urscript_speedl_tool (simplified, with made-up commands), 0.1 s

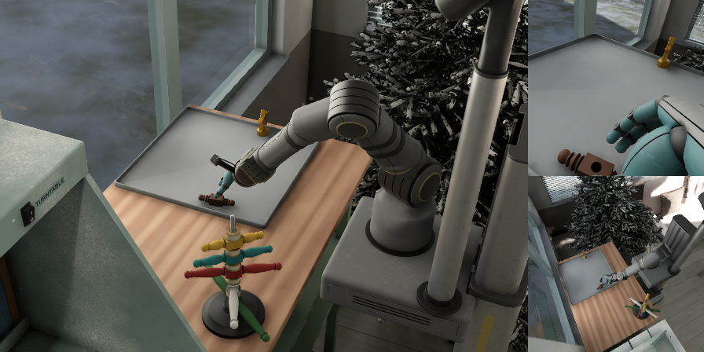R -80 1096 1401, -55 83 7, 25 8 97, 35, tips 12 16 104, 18 63 105, 3 63 105. Base. Camera 1149, 1 60 80, 100 -2 0

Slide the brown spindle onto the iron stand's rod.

speedl(in_tool([0.000, 0.000, 0.000, 0.00, 0.00, 0.00]), a=5)
rq_move(144)
set_thumb([0.000, 0.000, 0.000])
set_index([0.000, 0.000, 0.000])
set_middle([0.000, 0.000, 0.000])
set_base([0.000, 0.000, 0.00])
